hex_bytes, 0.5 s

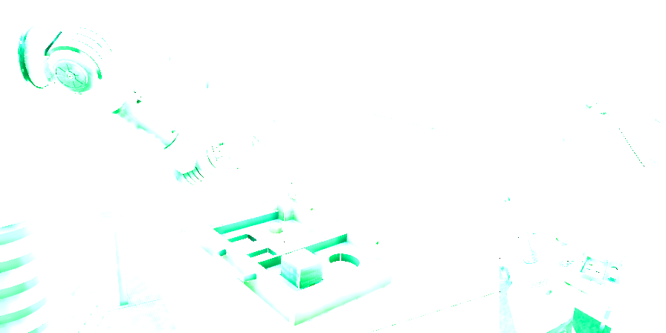R 180 465 1205, 18 89 -42, 92 0 39, 43, tips 15 6 124, 15 85 125, 6 43 70, -10 40 62, -21 40 56. Base. Camera 495, 1 31 95, 100 -2 0

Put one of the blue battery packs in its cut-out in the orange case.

67C6BD45666C8004F0B408008008008008008008008017CA80180C7DD7F780D7D3800800800
